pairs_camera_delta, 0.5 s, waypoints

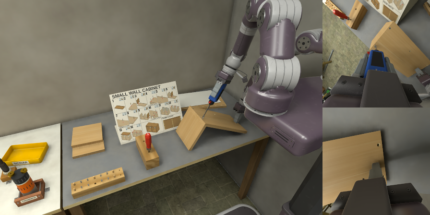R 484 85 1298, -21 86 47, 91 -1 42, 0. L 283 -69 1048, -39 84 38, 57 -11 82, 46. Base. Camera 1659, -2 -82 -57

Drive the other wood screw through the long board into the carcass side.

R: position x=+0 y=+3 z=+2 rotation rx=+0.2 ry=+0.3 rz=-0.1 | L: position x=+6 y=-10 z=-5 rotation rx=-0.4 ry=-0.3 rz=+0.2 grip=-10 | base forward=+0 left=+0 turn_left=+0.0
